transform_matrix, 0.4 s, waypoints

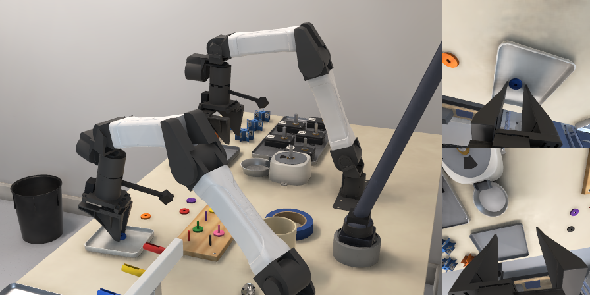R 398 -296 122, 4 2 -100, 2 100 2, 75. L 516 125 17, 21 4 -98, -18 98 0, 32. Camera -148 1164 712, 34 -86 -37, -93 -37 -1
right matrix: -0.999 0.018 0.041 0.398 0.019 1.000 0.020 -0.296 -0.040 0.021 -0.999 0.122; gripper: 0.075
left matrix: -0.961 -0.177 0.213 0.516 -0.173 0.984 0.038 0.125 -0.216 0.000 -0.976 0.017; gripper: 0.032

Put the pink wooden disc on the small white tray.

left matrix: -0.962 -0.181 0.206 0.494 -0.176 0.983 0.040 0.119 -0.210 0.002 -0.978 0.057
